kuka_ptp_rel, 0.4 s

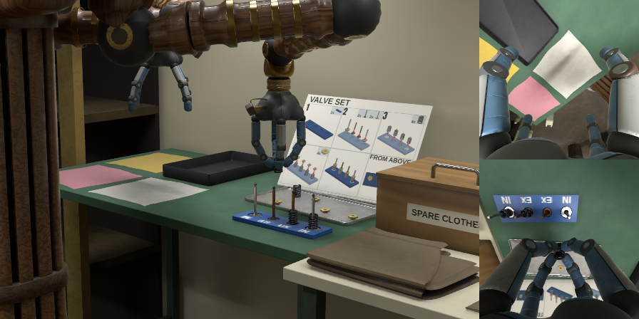R joints 58 97 -101 124 89 -77 20, 565 -254 986, 1 0 -100, 71 70 0, 18, tips 0 -18 179, 18 0 179, 0 20 179, -19 0 179. L joints -61 91 82 119 -94 -96 31, 587 199 1095, 0 0 -100, 0 -100 0, 195, tips 0 110 179, 110 0 179, 0 -110 179, -110 0 179. Torso joints 340. Base. Camera -951 -1441 1377, 74 64 -20, 66 -75 0

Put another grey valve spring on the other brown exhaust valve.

R: PTP_REL {A1 6.85, A2 0.89, A3 -1.06, A4 7.47, A5 -1.75, A6 1.22, A7 0.68}
R: GRIP(3.5)
L: PTP_REL {A1 0.09, A2 -0.12, A3 0.21, A4 -0.05, A5 0.20, A6 0.09, A7 -0.01}
SET_torso({t1 1.7})
